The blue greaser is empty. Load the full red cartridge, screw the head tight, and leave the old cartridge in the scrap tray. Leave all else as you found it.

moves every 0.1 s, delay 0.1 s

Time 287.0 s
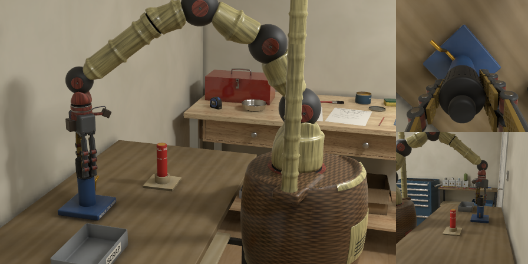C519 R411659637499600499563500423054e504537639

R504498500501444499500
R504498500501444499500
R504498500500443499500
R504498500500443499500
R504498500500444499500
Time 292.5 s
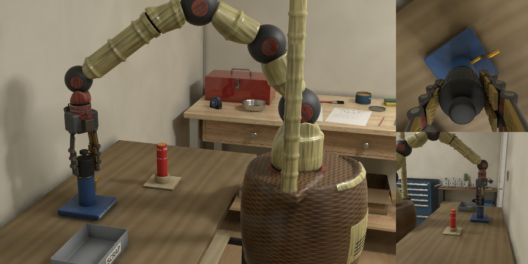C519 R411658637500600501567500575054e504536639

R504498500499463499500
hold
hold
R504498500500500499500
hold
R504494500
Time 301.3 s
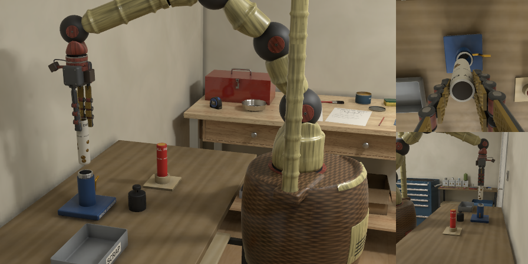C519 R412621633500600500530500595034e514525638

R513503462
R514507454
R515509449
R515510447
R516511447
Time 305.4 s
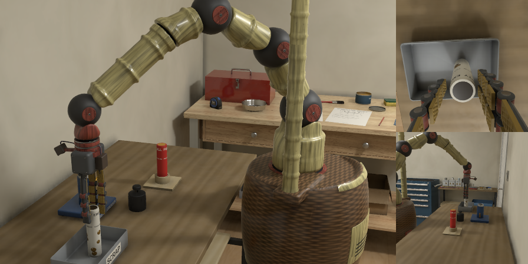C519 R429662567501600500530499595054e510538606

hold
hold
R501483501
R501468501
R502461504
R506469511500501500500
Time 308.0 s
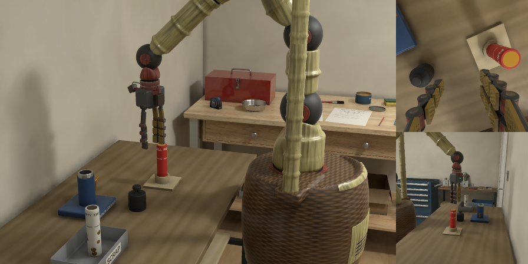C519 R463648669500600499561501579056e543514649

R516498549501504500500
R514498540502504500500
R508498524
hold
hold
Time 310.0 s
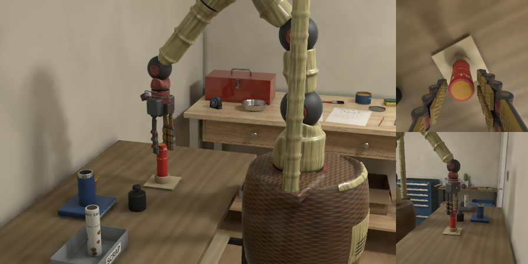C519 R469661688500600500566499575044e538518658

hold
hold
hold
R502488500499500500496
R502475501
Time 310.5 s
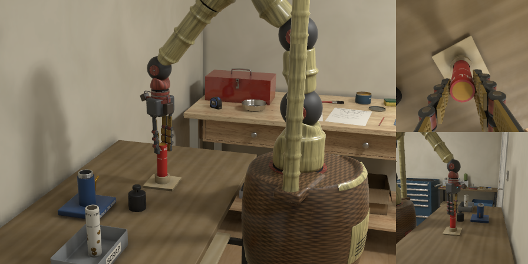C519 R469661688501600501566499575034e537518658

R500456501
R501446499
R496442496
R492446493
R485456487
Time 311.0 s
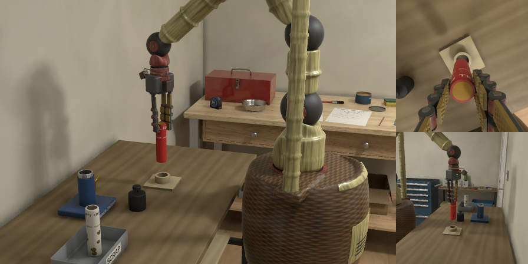C519 R468638687500600500566500575034e548512654

R478467481
R471480473500500500500
R465489468
R460495463
R458497461
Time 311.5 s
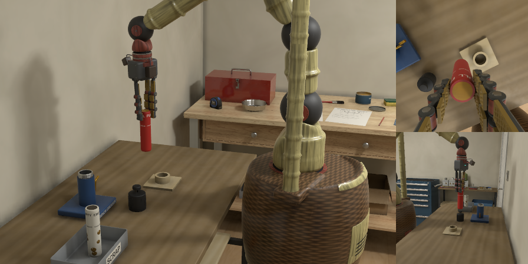C519 R454627675501600500566499575034e546511650

R457498460
R457499460
R457498460
R457498460
R457498460
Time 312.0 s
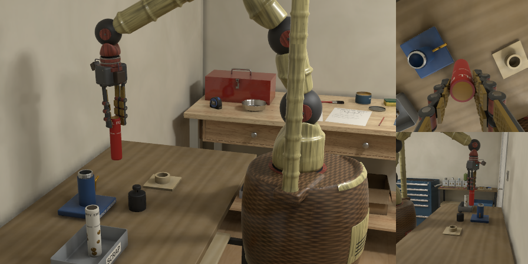C519 R431627654501600500566499575034e529517646

R458498461
R462498466
R471498473
R484498484
hold
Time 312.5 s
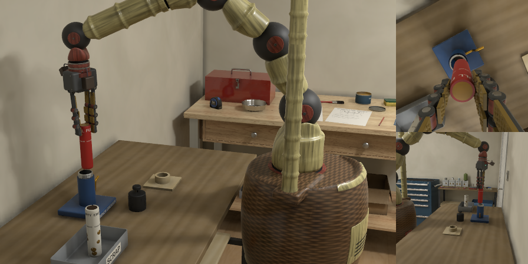C519 R412627637501600500566499575034e513526639

hold
hold
hold
hold
hold
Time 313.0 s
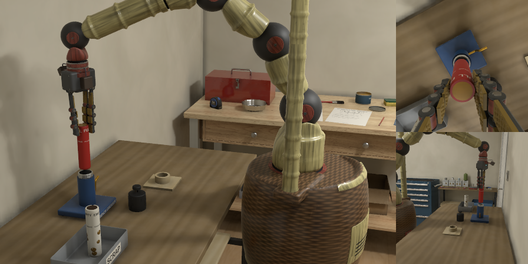C519 R411627637500600500566500575034e512526639

hold
R502498501
hold
hold
hold
R502504500
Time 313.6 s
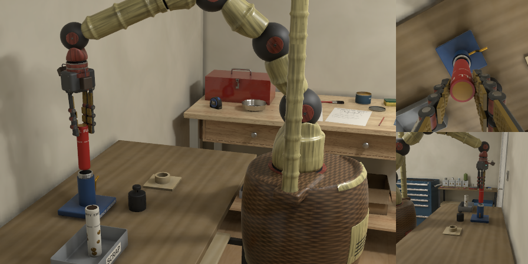C519 R411627637501600500566500575034e512527639

R503511500
R504514500
R503510501
R502504501
hold
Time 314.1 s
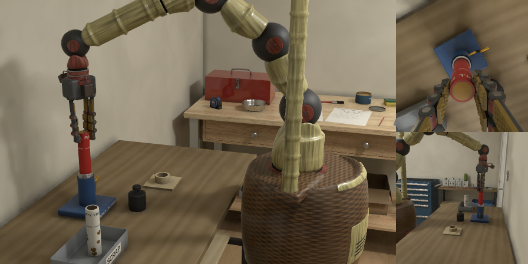C519 R412633637501600500566500575034e511528639

R502498500
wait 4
R502497501
hold
hold
R502497500
hold
hold
R502510500
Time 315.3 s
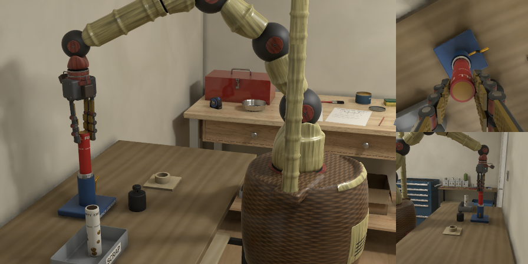C519 R412633637501600500566500575034e511528639

R502523500
R502536500
R502539500
R502538500
R502532500
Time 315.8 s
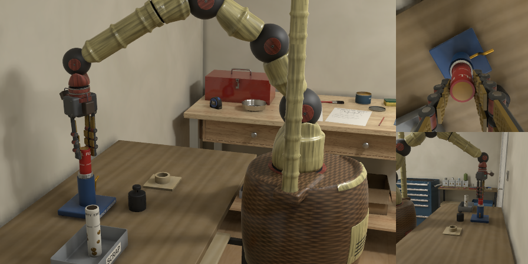C519 R412648637501600500566500575034e507532639

R502522500
R502515500500500500538
R502506500
R502502500
hold
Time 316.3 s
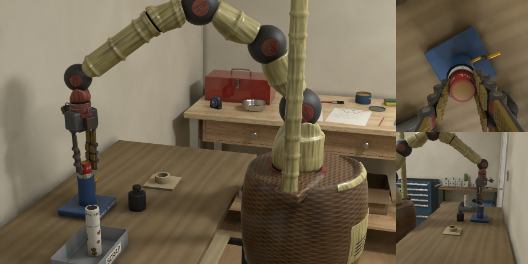C519 R412657637501600500566500575037e504536639

hold
hold
hold
hold
hold
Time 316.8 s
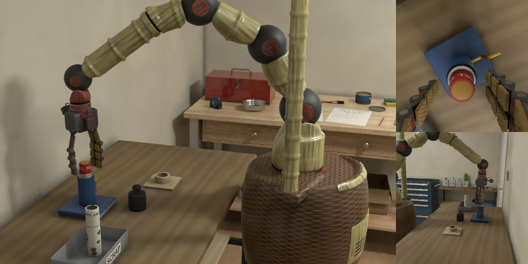C519 R412658637501600500566500575072e503536639

hold
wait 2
R502484501
R502471501
R505464501
R511471500
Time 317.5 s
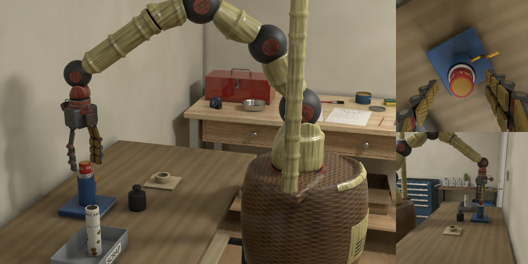C519 R411653637501600500566500575073e505534639

R521479501
R530486502
R543493503
R552496503
R553498503
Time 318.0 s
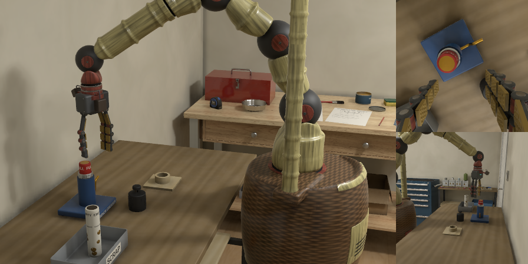C519 R423644637500600500566500575073e517525639

R547499503
R537503503
R529509502
R522516502
R518522501
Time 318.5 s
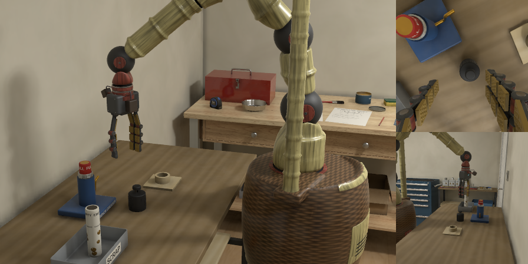C519 R444645638500600500566500575073e531517640

R514529501
R510534500
R506535500e477512499
R503531500
R502519501
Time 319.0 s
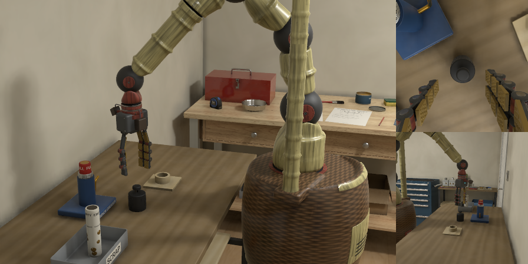C519 R450661639501600500566499575073e527521640

hold
hold
R502497500
hold
hold
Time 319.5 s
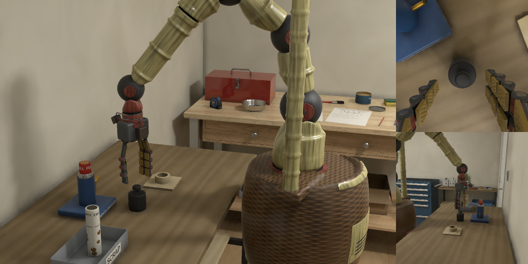C519 R450666639501600500566500575072e524523640

hold
R501498500
R501498500
hold
hold
R503514500
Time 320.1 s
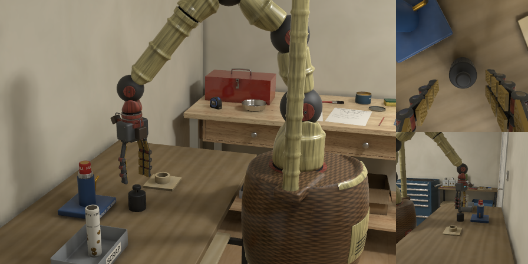C519 R450666639501600500566499575072e524523640

R505529499
R505544499
R502546499
R502540500
R502527500500500501473
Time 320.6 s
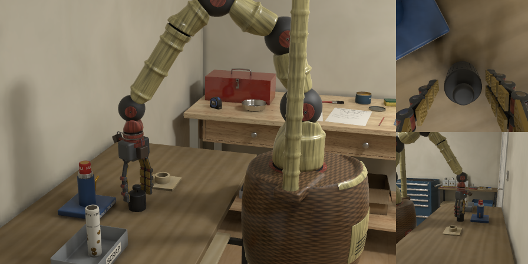C519 R450684638501600500566499575072e515530639

R502512501
R503504501
hold
hold
hold
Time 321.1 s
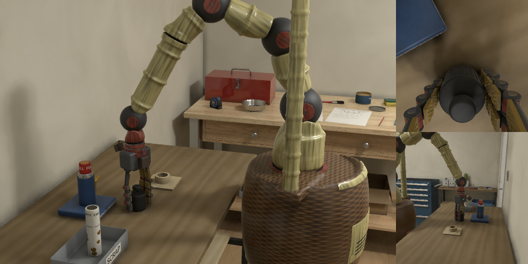C519 R451690638500600500566500575055e511535639

hold
hold
hold
R501482500
R501464500500499500500
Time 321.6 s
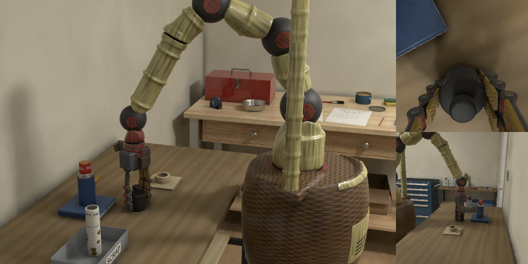C519 R451690638501600500566499575054e511535639

R500446500
R502441500500498500500
R498439500500497500500
R495442500500496499500
R489448500500495499500
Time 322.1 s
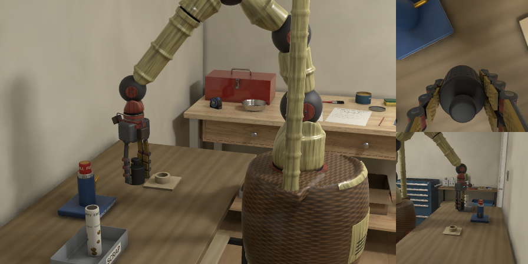C519 R450663638500600500564500577054e525522639

R484455500500494499500
R480467499500492500500
R475476499500490500500
R467487498500487500500
R458493498500485500500
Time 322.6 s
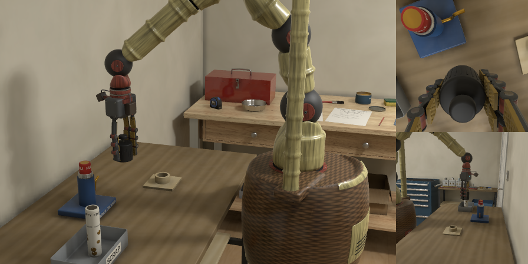C519 R440646638501600500553499585054e528518639

R449498498500482500500
R445499498500480501500
R451498498499482501500
R462498498499485502500
R479497499500491502500
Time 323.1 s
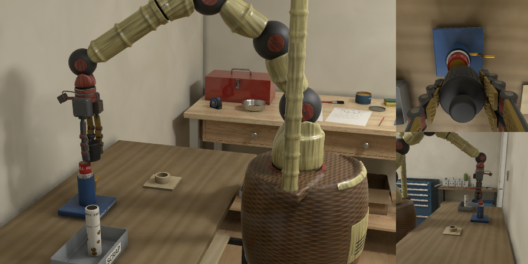C519 R415646637502600500525499597054e510529639

hold
R502496500500500501500
hold
hold
hold
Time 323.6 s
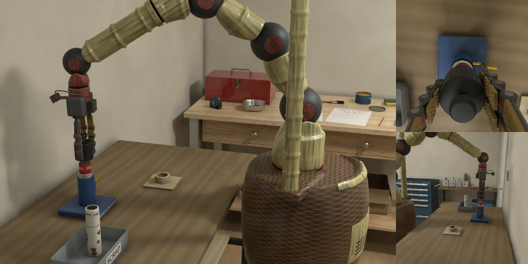C519 R411645637500600500519500598054e507531639

hold
R502507500
R503515501
R503521501
R501519501
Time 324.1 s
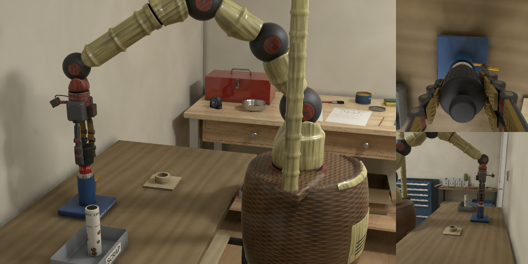C519 R411650637501600500519500598054e506533639

R502515500
R502510500
R502505500
R502503501
R501503501
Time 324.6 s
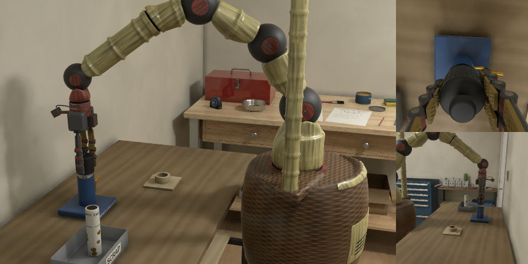C519 R411657637501600500519500598054e503536639

R501503500
R501502500
hold
hold
hold
hold
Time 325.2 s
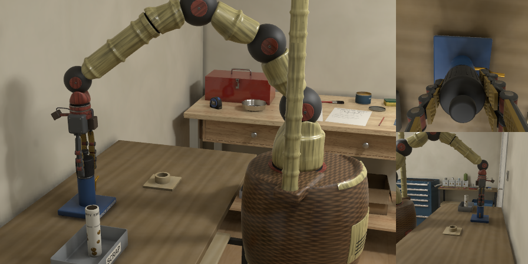C519 R411659637501600500519500598054e502537639

R501499500
R501500500500504500500
R501501500500523501500
R501501500500544501500
R501501500500557501500
R501501500500560501500
R501501500500561501500
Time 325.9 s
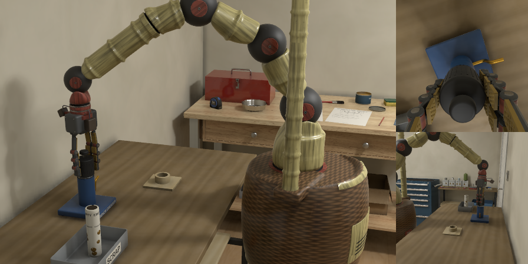C519 R411659637501600500564500577054e502537639

R501501500501561500500
R502501500501561500500
R502501500501561500500
R502501500501560500500
R502501500501560500500
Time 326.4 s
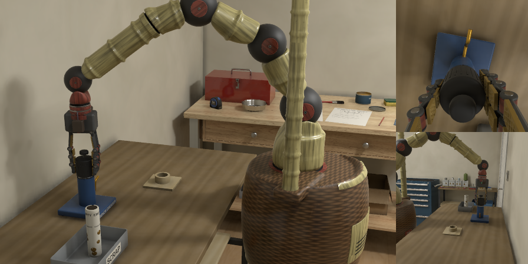C519 R411659637500600499599499483054e502537639

R502501500501561500500
R502501500501561500500
R502501500501560500500
R502501500501560500500
R502501500501561500500
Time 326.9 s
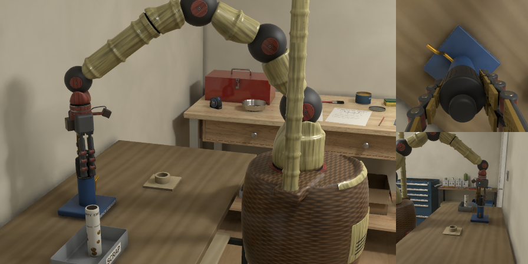C519 R411659637500600499536499407054e502537639

R502501500501561500500
R502501499501561500500
R502501499501560500500
R502501499501560500500
R502501499501560500500
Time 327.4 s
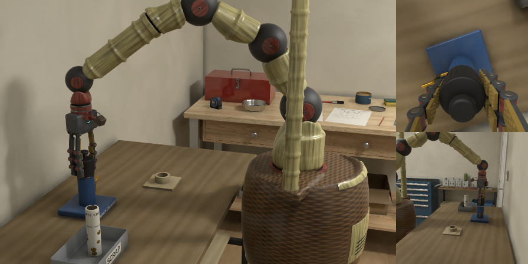C519 R411659637499600499437499422054e503537639

R502501499501561500500
R501501499501561500500
R501501499500561500500
R501501499500560500500
R501501499500560500500
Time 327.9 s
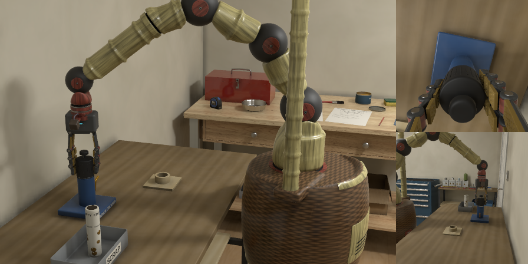C519 R411659637499600500401499515054e503537639

R501501499500560500500
R501501500500561500500
R501501500500557500512
R501501500500538500500
R501501500500518500500
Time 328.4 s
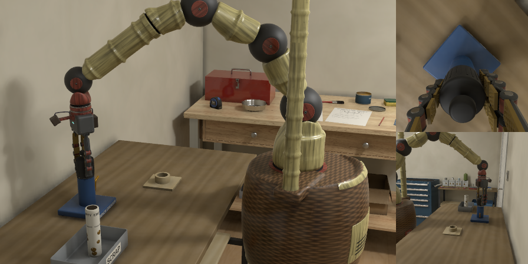C519 R411659637500600501461500592054e502537639

hold
R503498500500497500500
R503496500500478500500
R503497500500459500500
R502498500500447500500
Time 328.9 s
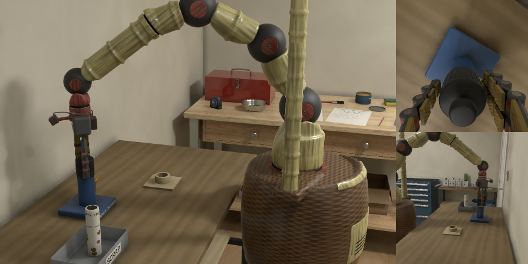C519 R411660637501600501466500594066e502537639

R502499501500445500500
R501498501499444500500
R501498501499444500500
R501498500500445500500
R502498500500445500500
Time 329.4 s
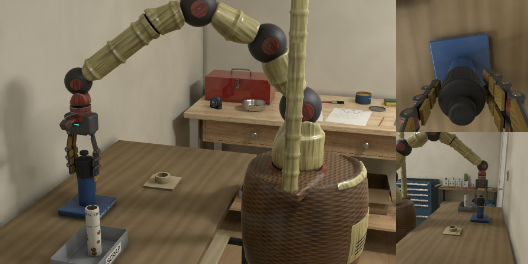C519 R411660637500600500404500527066e503537639

R502498500500445500500
R502498501500444500500
R501498500500444500500
R501498500500445500500
R501498500500445500500
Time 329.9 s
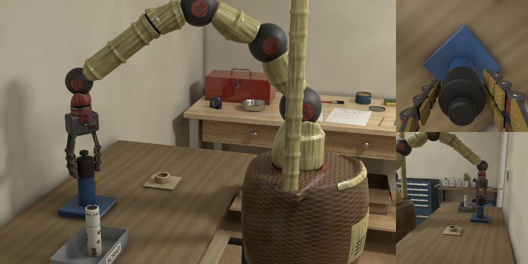C519 R411660637499600500423500436066e503537639

R502498501500445500500
R502497501500444499500
R502498500500445499500
R501498500500445500500
R501499500499445500500
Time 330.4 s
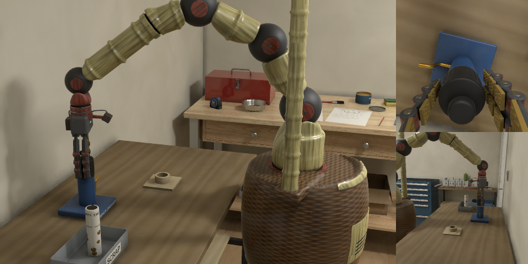C519 R411660637500600500508500400066e503537639

R502498500499444500500
R502498500500444500500
R502498501500445500500
R502498500500445500500
R501498500500445500500
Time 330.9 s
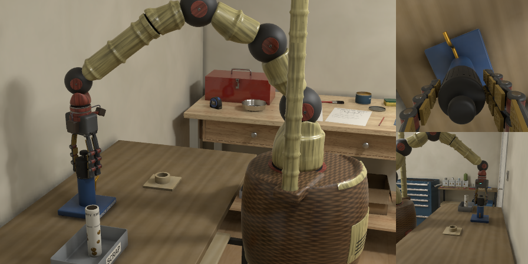C519 R411660637500600500587500450066e503537639

R501498500500444500500
R502498500500444500500
R502498500500448500480
R502498500500465500500
R501498501500484500500
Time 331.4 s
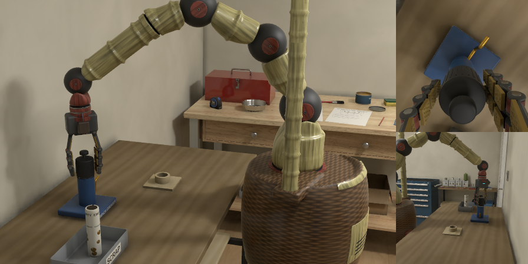C519 R411660637501600500591499542066e502537639

hold
hold
R502498500
hold
hold
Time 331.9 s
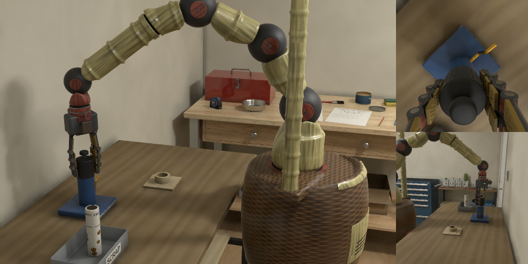C519 R411660637501600500584499554055e502537639

hold
hold
R502498500500522500500
R502498500500543500500
R502498500500555501500
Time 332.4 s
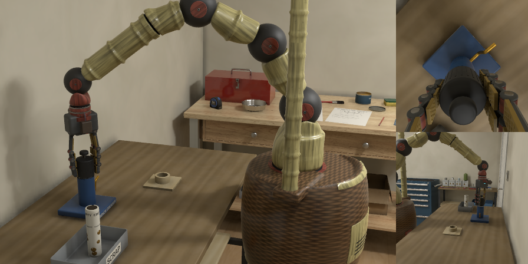C519 R411660637501600500589499546054e502537639

R502498500500555501500
R502498500500556501500
R502498500500556501500
R502498499500555501500
R502498499501555501500
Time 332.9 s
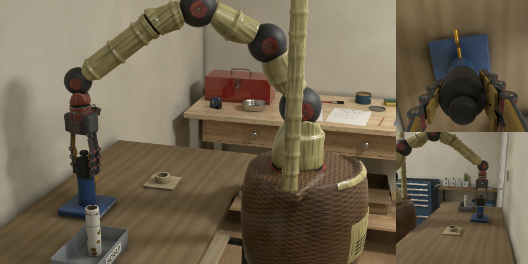C519 R411660637501600499589499454054e502537639

R502498499501556501500
R502498499501556501500
R502498499501555500500
R501498499501555500500
R501498499501556500500
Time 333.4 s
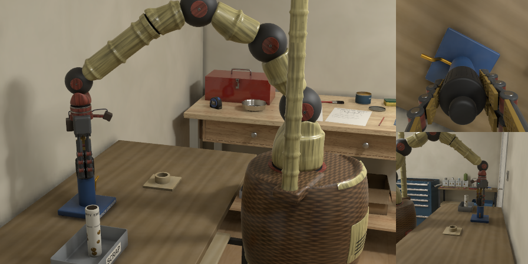C519 R411660637500600499513499401054e503537639

R501498499501556500500
R501498499501555500500
R501498499501555500500
R501498500501556500500
R501498500501556500500
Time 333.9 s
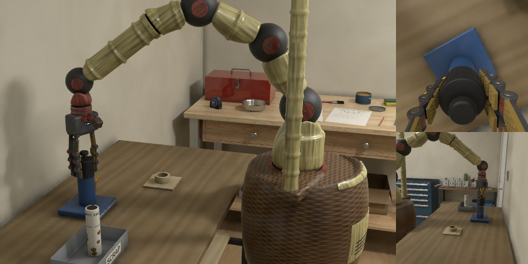C519 R411660637499600499426499433054e503537639

R501498500501555500500
R501498500501555500500
R501498500501556500500
R501498500501556500500
R501498500500556500500
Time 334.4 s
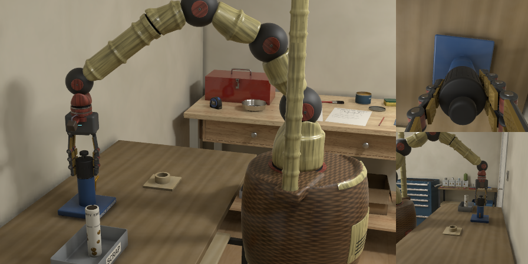C519 R411660637499600500403499523054e503537639

R501498500500555500500
R501498500500555500500
R501498500500552500512
R501498500500535500500
R502498500500516500500
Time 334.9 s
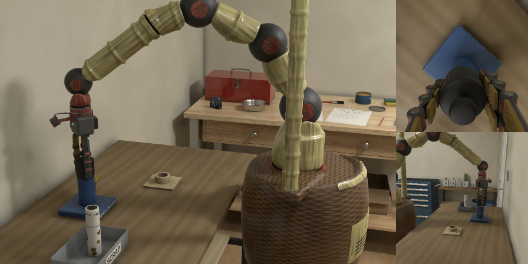C519 R411660637500600500463500593054e502538639

R502498500500504500500
R502498500500497500500
R502498501500478500500
R502498501500459500500
R501498501500447500500
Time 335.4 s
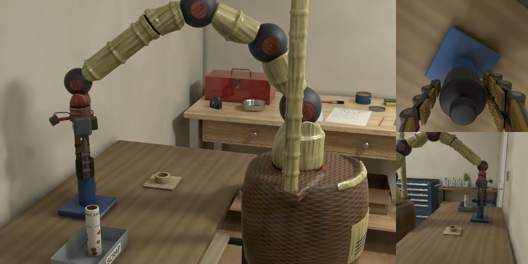C519 R411660637500600500466500594066e503538639

R501498500500445500500
R501498500500444500500
R502498500500444500500
R502498500500444500500
R502498500500445500500
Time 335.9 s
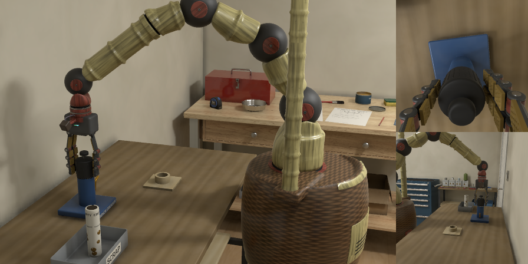C519 R411660637500600501404499528066e503537639

R502498501500445499500
R502498501500445499500
R501498501500445500500
R501498500499445500500
R502498500499444500500
